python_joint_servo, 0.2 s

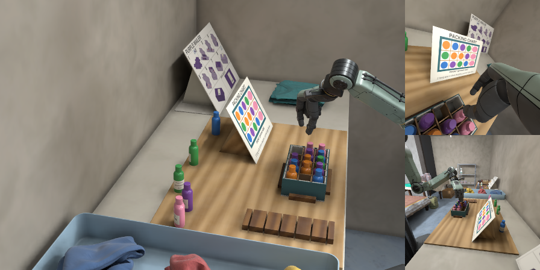R joints 26 4 116 -38 -100 56, 432 -304 168, 1 -7 -100, -10 -99 6, 16, tips 20 31 149, 21 81 150, 8 52 89, -13 48 80. Torso joints 718. Base. Camera 1314 937 908, -35 -82 -46, -92 39 0
arm.servo_j([0.451, 0.071, 2.030, -0.665, -1.751, 0.983])
arm.gripper.move(0.016)
arm.move_thumb(0.020, 0.031, 0.149)
arm.move_index(0.021, 0.081, 0.150)
arm.move_middle(0.008, 0.052, 0.089)
arm.move_ring(-0.013, 0.048, 0.080)
torso.move(0.718)
base.move(0.000, 0.000, 0.000)

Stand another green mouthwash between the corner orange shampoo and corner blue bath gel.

arm.servo_j([0.479, 0.185, 1.941, -0.628, -1.731, 0.950])
arm.move_index(0.020, 0.081, 0.150)
